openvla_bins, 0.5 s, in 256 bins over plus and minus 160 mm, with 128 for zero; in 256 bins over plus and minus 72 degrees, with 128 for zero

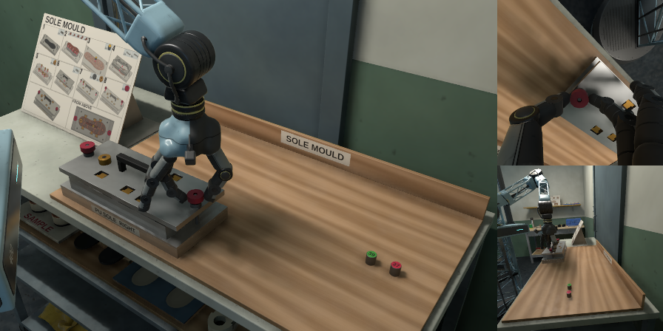R -107 53 1029, 0 84 55, -100 3 -4, 32, tips 0 -30 176, 30 96 176, 0 25 178, -30 96 176. Base. Camera 729, 0 -84 -55

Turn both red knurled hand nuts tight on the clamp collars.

128 128 127 128 66 87 69 128 124 128 128 140 121 128 133 128 128 141 120 128 128 128
